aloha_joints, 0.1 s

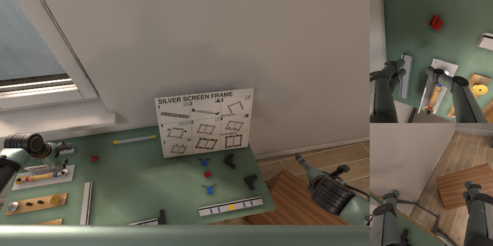R joints -47 60 126 -7 -64 -162, 336 -484 153, 50 -46 -73, -77 -63 -13, 126, tips 0 -75 146, 12 74 147, -12 74 147. L joints -8 47 87 44 -71 20, 413 518 74, 16 6 -99, -92 -35 -17, 41, tips 0 -3 139, 12 -60 146, -12 -61 147. Torso joints 871. Base. Head 0 56. Camera 123 1 801, 56 0 -83, 0 -100 0
[-0.144, 0.822, 1.527, 0.773, -1.236, 0.348, 0.32, 0.000, -0.003, 0.139, 0.012, -0.060, 0.146, -0.012, -0.061, 0.147, -0.819, 1.049, 2.200, -0.127, -1.124, -2.834, 1.00, 0.000, -0.075, 0.146, 0.012, 0.074, 0.147, -0.012, 0.074, 0.147, 0.871, 0.000, 0.000, 0.000, 0.002, 0.978]

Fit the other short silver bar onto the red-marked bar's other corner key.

[0.054, 0.745, 1.268, 0.749, -1.260, 0.031, 0.32, 0.000, -0.003, 0.139, 0.012, -0.060, 0.146, -0.012, -0.060, 0.147, -0.819, 1.048, 2.199, -0.127, -1.124, -2.835, 1.00, 0.000, -0.075, 0.146, 0.012, 0.074, 0.147, -0.012, 0.074, 0.147, 0.871, 0.000, 0.000, 0.000, 0.001, 0.978]
